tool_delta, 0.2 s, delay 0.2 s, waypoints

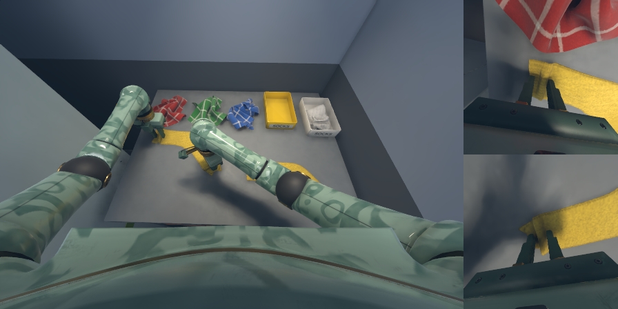R -79 569 280, 1 100 0, -54 1 84, 24. L -333 569 431, -1 100 0, 100 1 -2, 26. Base. Head 0 60. Camera 1384, 0 87 50, 100 0 0

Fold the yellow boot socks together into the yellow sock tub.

R500507502500500500488 L500508502499499500486 B500500500 E499500
